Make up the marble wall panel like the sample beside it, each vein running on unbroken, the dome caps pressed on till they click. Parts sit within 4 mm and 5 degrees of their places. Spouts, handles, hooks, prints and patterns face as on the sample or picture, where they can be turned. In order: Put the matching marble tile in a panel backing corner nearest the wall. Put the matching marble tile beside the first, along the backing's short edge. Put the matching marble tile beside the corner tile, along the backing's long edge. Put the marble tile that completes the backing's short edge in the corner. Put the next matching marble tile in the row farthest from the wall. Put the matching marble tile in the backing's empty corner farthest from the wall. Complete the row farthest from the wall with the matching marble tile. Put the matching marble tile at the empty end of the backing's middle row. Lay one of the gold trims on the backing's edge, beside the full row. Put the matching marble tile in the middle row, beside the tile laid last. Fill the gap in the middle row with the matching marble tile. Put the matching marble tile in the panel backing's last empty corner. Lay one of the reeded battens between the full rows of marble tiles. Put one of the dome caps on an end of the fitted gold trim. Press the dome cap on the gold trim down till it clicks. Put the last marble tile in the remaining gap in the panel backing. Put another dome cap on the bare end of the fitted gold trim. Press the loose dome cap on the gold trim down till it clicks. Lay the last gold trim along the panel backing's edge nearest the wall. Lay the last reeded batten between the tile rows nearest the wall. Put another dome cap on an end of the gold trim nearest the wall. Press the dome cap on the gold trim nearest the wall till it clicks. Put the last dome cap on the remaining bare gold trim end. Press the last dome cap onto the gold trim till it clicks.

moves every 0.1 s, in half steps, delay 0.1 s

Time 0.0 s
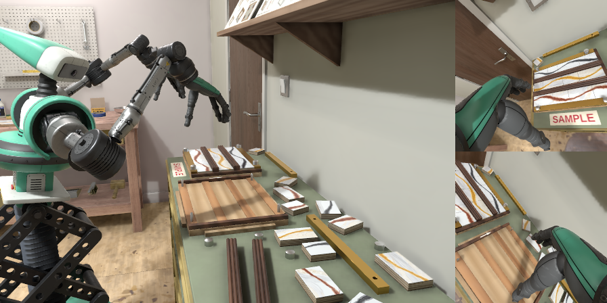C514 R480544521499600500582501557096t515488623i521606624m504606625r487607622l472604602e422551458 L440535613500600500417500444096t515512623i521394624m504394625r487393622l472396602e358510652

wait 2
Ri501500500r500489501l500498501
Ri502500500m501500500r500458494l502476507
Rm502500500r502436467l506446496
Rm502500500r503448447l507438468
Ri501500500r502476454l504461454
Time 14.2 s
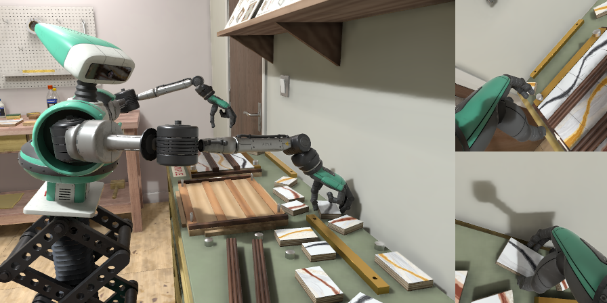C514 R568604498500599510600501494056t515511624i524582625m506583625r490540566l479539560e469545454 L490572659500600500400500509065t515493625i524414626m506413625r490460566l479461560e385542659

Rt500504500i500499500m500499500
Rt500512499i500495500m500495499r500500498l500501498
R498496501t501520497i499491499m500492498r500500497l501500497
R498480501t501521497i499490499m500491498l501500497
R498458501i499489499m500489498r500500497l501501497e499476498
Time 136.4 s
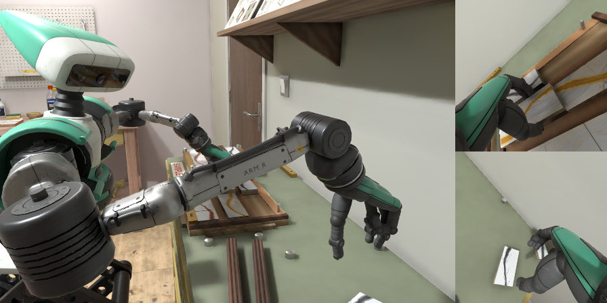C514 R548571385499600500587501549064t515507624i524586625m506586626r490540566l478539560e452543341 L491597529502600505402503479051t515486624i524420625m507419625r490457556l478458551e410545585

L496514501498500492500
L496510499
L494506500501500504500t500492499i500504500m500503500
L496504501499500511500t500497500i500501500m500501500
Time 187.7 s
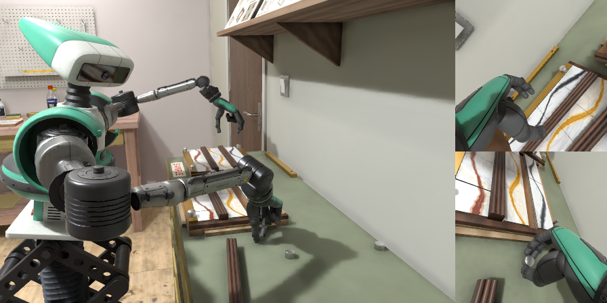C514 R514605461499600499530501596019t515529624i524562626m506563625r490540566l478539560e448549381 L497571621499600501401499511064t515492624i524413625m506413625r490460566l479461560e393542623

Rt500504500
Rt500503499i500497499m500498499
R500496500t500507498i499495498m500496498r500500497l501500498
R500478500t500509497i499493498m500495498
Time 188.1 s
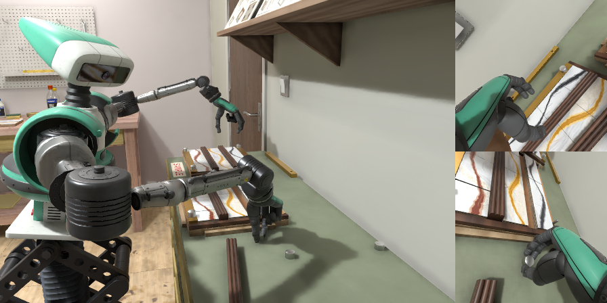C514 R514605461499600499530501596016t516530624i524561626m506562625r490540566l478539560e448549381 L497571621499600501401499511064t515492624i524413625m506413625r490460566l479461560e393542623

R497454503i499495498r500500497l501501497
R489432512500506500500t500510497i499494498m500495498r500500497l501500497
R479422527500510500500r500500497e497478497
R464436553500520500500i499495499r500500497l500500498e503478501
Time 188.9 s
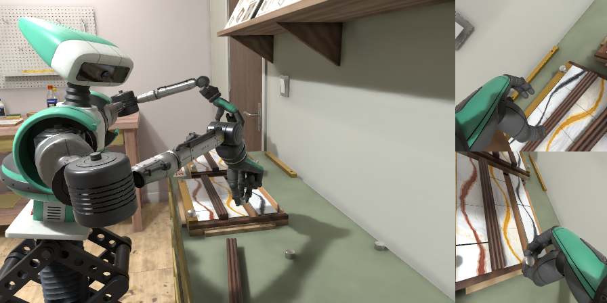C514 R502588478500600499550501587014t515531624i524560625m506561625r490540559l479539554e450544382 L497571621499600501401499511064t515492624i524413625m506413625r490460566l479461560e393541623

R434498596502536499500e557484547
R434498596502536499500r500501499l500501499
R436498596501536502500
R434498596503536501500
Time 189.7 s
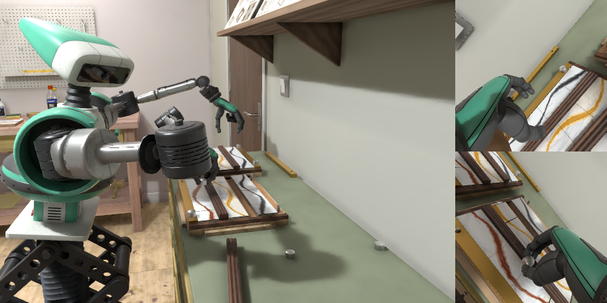C514 R475588517500600499585501552014t516531624i524560625m506561625r490542556l478542551e477538417 L498571621499600501401499511064t515492624i524413625m506413625r490460566l479461560e393542623

R433500594501536502500
R434502592501532502500
R438506584502528499500e478478639
R453512565502520499500e473468603
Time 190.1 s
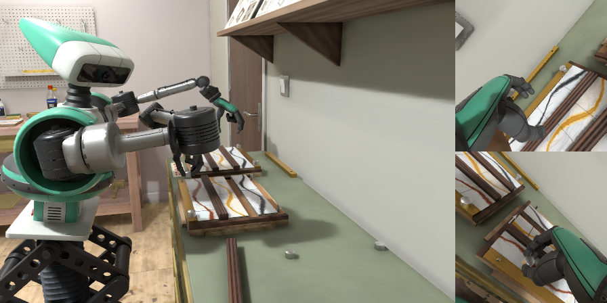C514 R462588536499600499595501530014t516531624i524560625m506561625r490542556l478542551e481536450 L498571621499600501401499511064t515492624i524413625m506413625r490460566l479461560e393542623

R468516544500510500500e478480565
R483514520
hold
R501502497502500499500
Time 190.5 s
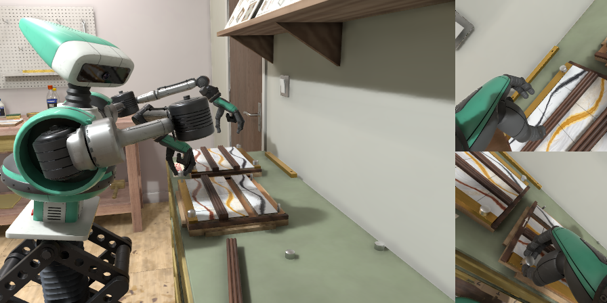C514 R456591544500600499597501523014t516531624i524560625m506561625r490542556l478542551e476532466 L497571621499600501401499511064t515492624i524413625m506413625r490460566l479461560e393542623

hold
hold
R501510502502500499500
R501518502503502497500
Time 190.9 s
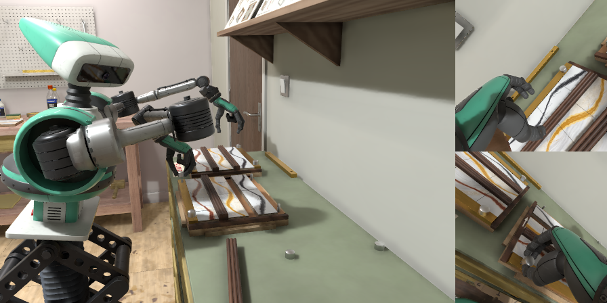C514 R456591544500600499597500523014t516531624i524560625m506561625r490542556l478542551e477532466 L497571621499600501401499511064t515492624i524413625m506413625r490460566l479461560e393542623

R500518500
R500514500
R500512500
R500508500
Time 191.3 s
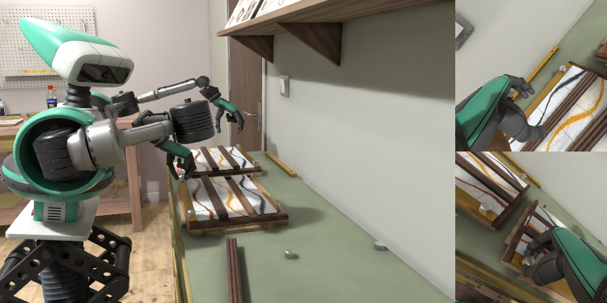C514 R457595544501600501598498522014t516531624i524560625m506561625r490542556l478542551e477534467 L497571621499600501401499511064t515492624i524413625m506413625r490460566l479461560e393542623

R500504500
hold
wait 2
R500500500t500505499i500497499m500497499
R500502500t501500500i500499500m500499500
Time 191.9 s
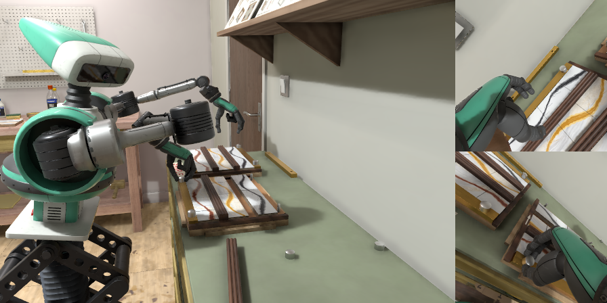C514 R457596544501600501598498522014t516531624i524560625m506561625r490542556l478542551e477535467 L497571621499600501401499511064t515492624i524413625m506413625r490460566l479461560e393542623

Rt500499500i500501500m500501500
Rt500499500i500502500m500502500
Rt500498500i500503500m500503500
Rt500498500i500503500m500503500
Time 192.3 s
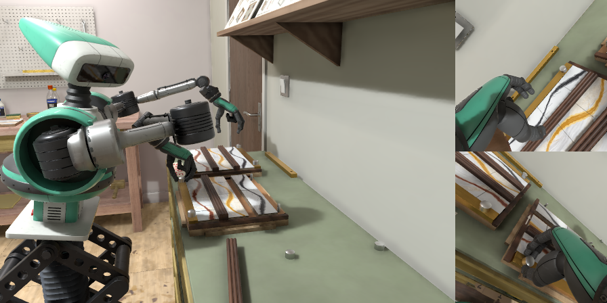C514 R457596544501600501598498522018t515529624i524561625m506563625r490542556l478542551e477535467 L497571621499600501401499511064t515492624i524413625m506413625r490460566l479461560e393542623

R499490498
R499482496i500504500m500502500r500498502l500499501
R499476496r500498506l501498505
R499476498499500503500t500502500i500496500m500497500r500498510l501497509
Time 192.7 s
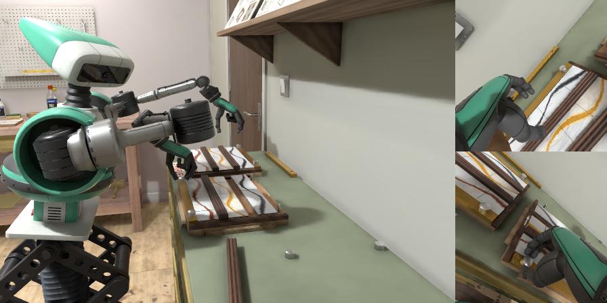C514 R457594544502600501598498522023t515528624i524565625m506566625r490541557l478542552e477534466 L497571621499600501401499511064t515492624i524413625m506413625r490460566l479461560e393542623

R499484498t500504500m500495500l501498507
R500492500498500501500i500494500
R500498500498500501500t500503501i500496500m500495500
R500500500t499503501i500497500m500496500
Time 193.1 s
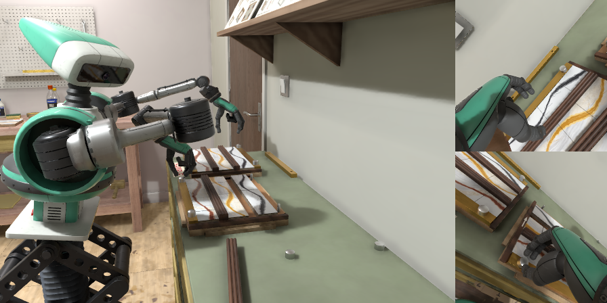C514 R457591544501600500598500522015t516531624i524560626m506561625r490540566l479539559e477533466 L497571621499600501401499511064t515492624i524413625m506413625r490460566l479461560e393542623

R500502500t499503500
R500506500t500502499i500498499
R499510498t500503500i500499500
R499514498t500502500
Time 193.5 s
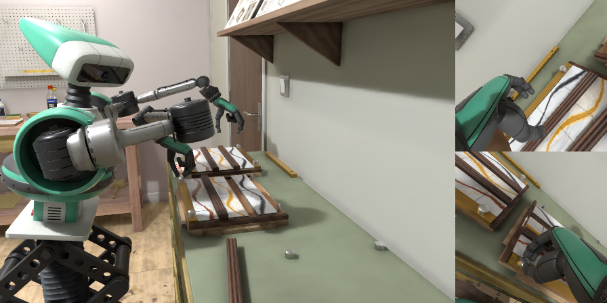C514 R457592544500600499598500522008t515534624i524557625m506558625r490540566l479539559e477533466 L497571621499600501401499511064t515492624i524413625m506413625r490460566l479461560e393542623

R499516498i500501500
R497520499
R497524497e499502503
R497528497m500501502
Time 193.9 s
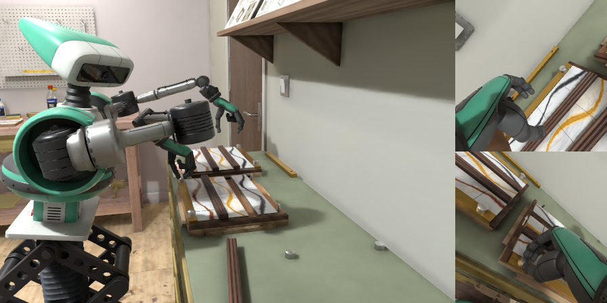C514 R457593543501600500598499521007t515535624i524557625m506557624r490540566l479539559e477534466 L497571621499600501401499511064t515492624i524413625m506413625r490460566l479461560e393542623

R496528499
R496526499t500504499i499499500m500502502r500500499
R496516499t501505499r500500497l500501498
R496506501r500500498l501500498
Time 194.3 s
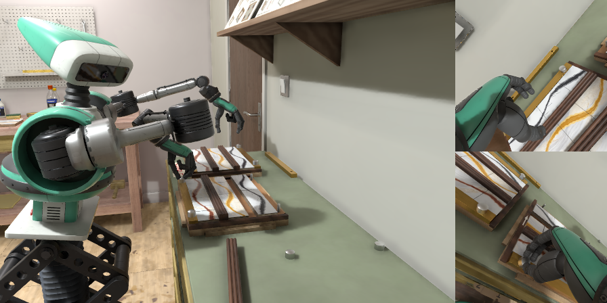C514 R457593543501600500598499521007t515535624i524558625m506557623r490540566l479539559e477533466 L497571621499600501401499511064t515492624i524413625m506413625r490460566l479461560e393542623

R496498501t500501500i500501500m500503502
R497492503t500495500i500505500m500506502r500500501l500500501
Rt500490500i501508500m500508501r500500502l500500502
R498494501i500508500
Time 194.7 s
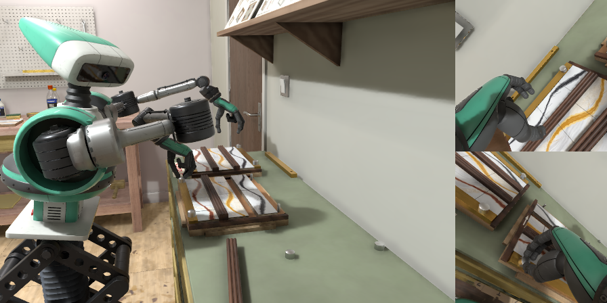C514 R457592544500600499598500522011t515535624i523560625m506562625r490540564l479539558e477533466 L497571621499600501401499511064t515492624i524413625m506413625r490460566l479461560e393542623

Ri500505500
hold
R502502499
R502506499
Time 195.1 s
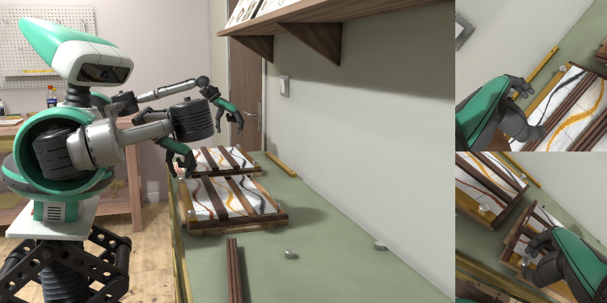C514 R456592544500600499598500522024t515527624i523567625m506566625r490540566l479539560e477533466 L497571621499600501401499511064t515492624i524413625m506413625r490460566l479461560e393542623

R500512500
R498516501t500502500i500498500m500498500
R500514500t500504500i500495500m500496500
R500508500t500504500m500496500
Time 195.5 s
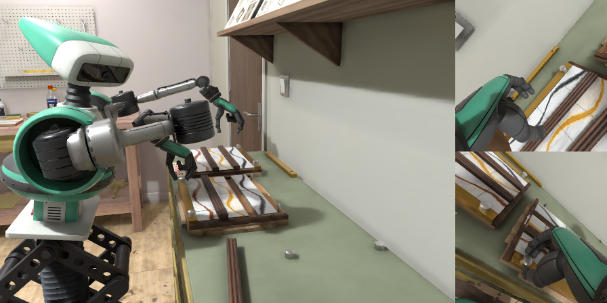C514 R456595544500600499598500522023t515528624i523566625m506565625r490540566l479539560e477534466 L497571621499600501401499511064t515492624i524413625m506413625r490460566l479461560e393542623

Rt500504500i500495500m500496500
Rt500501500i500499500m500499500
R499498498t500503499i500498499m500499499r500501499l500500499
R499496498r500500497l500500498
R500492500t500504499i500497499m500497499l500500497
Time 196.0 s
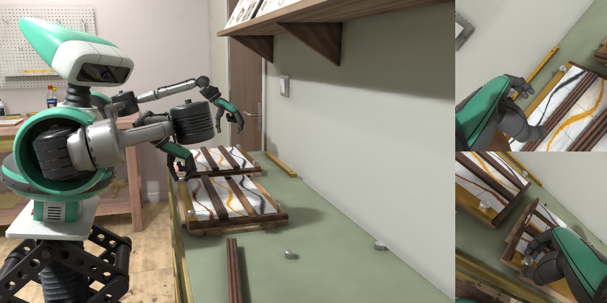C514 R457595544500600499598500522017t515531624i524563625m506563625r490540565l479539559e477535466 L497571621499600501401499511064t515492624i524413625m506413625r490460566l479461560e393542623

R500492500r500500497
R500494500l501501498
Rr500501498
Rl500501499
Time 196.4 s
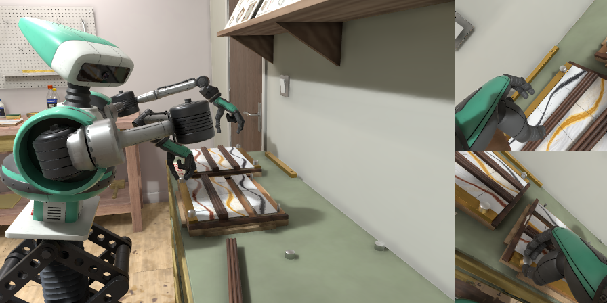C514 R457594544500600499598500522014t515532624i524561625m506561625r490540562l479540556e477534466 L497571621499600501401499511064t515492624i524413625m506413625r490460566l479461560e393542623

Rl500500499
R499496498t500502500m500499500 L502500499t500503500i500498500m500498500
R499478498t500501500i500499500m500499500 L516506499499496498500m500497500
R504460492t500499500i500501500m500501500l500500501 L535514498499492498500m500498500
R525458465500498500500t500494500i500505500m500506500r500500502l500500502 L547518498499490498500t500504500i500496500m500496500
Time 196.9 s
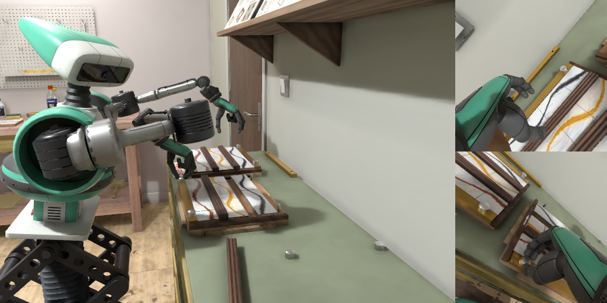C514 R457592544500600499598500522012t515534624i524560625m506560625r490541561l479540555e477533466 L499571621499600501401499510068t515494624i524412625m506412625r490460566l479461560e394542623

R546468433498496501500t500496500i500504500m500504500e519482412 L552520498501488497500t500502500i500498500m500498500
R561476412500494500500t500493501i500507501m500507501r500500502l500500502e518488383 L553522496501486496500t500505500i500494500m500495500
R564484404500492500500t500497501i500504501m500503501r500500502e510496371 L553520496501488496500t500502500i500498500m500498500
R564486403500492500500t500494500i500506500m500506500r500500502l500500501e499504364 L552518498501488496500t500506500i500494500m500494500
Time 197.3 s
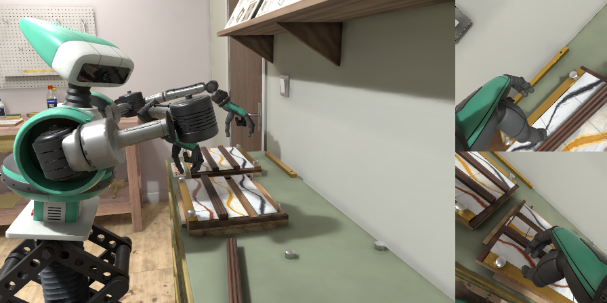C514 R465585532500600499597500524022t515529624i524565625m506565625r490541563l478540557e480530450 L509576621501600500400501502074t515497624i524409625m506409625r490460566l479461560e403542622

R564488403498494501500t500498500i500502500m500502500r500500502l500500501e487508366 L552522498501488496500t500502500i499499500m500498500
R566486404498494501500t500495500i500505500m500505500e474510370 L552520498501488496500t500507500i499494500m500493500
R566488404498494501500t500498500i500502500m500502500r500500501e463512373 L551522497501488497500t500502500i500498500m500498500
R566488404500494500500t500495500i500504500m500504500l501499501e451516377 L551520497501488496500t500507500i500496501m500493500
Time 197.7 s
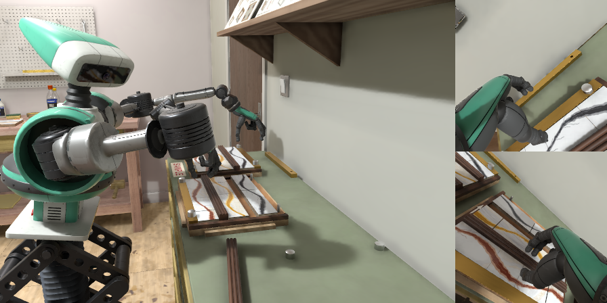C514 R478583512500600499596501529031t515524624i524570625m506570625r490541565l478540558e477532422 L520580620503600500400503493084t515503624i524404625m506404625r490460566l479461560e412543619

R564488403500494500500t500498500i500501500m500501500e441518386 L552520498501486496500t500502500i500498500m500498500
R564488403500494500500t500496500i500504500m500504500e434518397 L552526498501486496500t500506499i500494499m500493500
R566486402500494500500i500502500m500502500 L549532497501488496500t500502499i500497499m500497500
R568488401500494500500t500496500i500504500m500504500 L533544498501492497500t500504499i500494498m500496500
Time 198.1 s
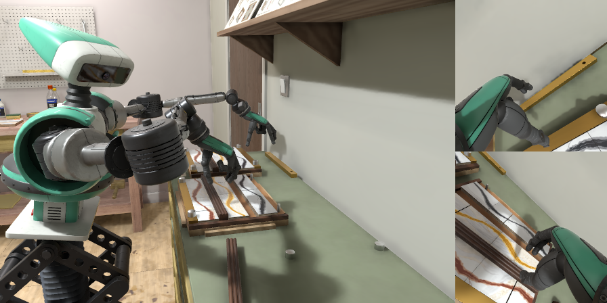C514 R492580492499600499594501534038t515520624i524574625m506574625r490541566l479539559e465535398 L532585620505600501401506484094t515508624i523400626m506398625r490460566l479461560e421543614

R568486401500494500500t500498500i500502500m500502500 L519542500m500498500
R564486403500494500500t500496500i500504500m500504500 L506528500
R563486405500494500500t500498500i500502500m500502500
R564488404500494500500t500496500i500504500m500504500 L498500501
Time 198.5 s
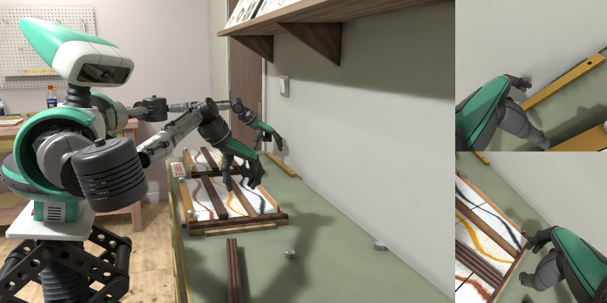C514 R506578472499600500592501538046t515517624i524577625m506577625r490541566l479539559e451540384 L537593619506600501402506481096t515512623i524395624m506394625r490460566l479461560e426546612

R564488404499494498500i500502500m500502500
R564488404499494498500t501496500i500504500m500504500
R564488404500494500500t501498500i500502500m500502500
R564486404500492500500t500496500i500504500m500503500
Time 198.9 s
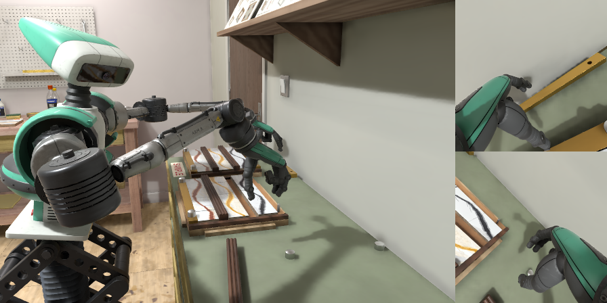C514 R519575452499600500591501542053t515513624i524581625m506581625r490541566l479539559e443542378 L537593619507600502402507481096t515512623i524394624m506394625r490460566l479461560e426546612

R564488403498492501500t500498500i500502500
R561488408497494499500t500496500i500504500m500504500
R557490415499494498500t500498500i500502500m500502500e509492503
R546492431t500497500i500502500m500503500
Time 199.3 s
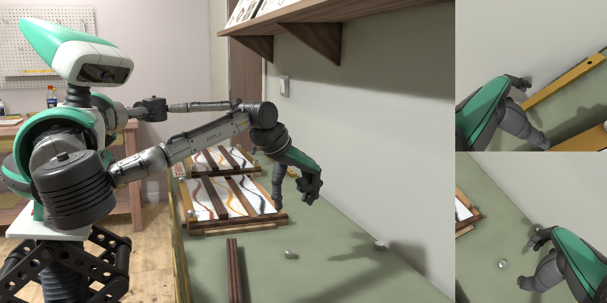C514 R533573433498600500588502547060t515510624i524584625m506584625r490541566l479539559e442543378 L537593620507600502402507481096t515512623i524394624m506394625r490460566l479461560e426546612

R533492450499498498500
R516496476m500501500
R506498492
hold
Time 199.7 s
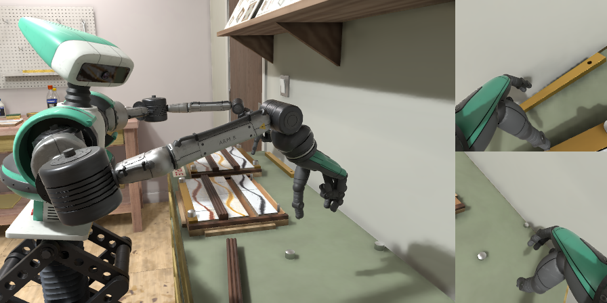C514 R540571422499600500587501549064t515507624i524586625m506587625r490541566l479539559e444542379 L537593619507600502402507481096t515512623i524394624m506394625r490460566l479461560e426546612

R498500501500500500500
R498498501
hold
hold
L501498497
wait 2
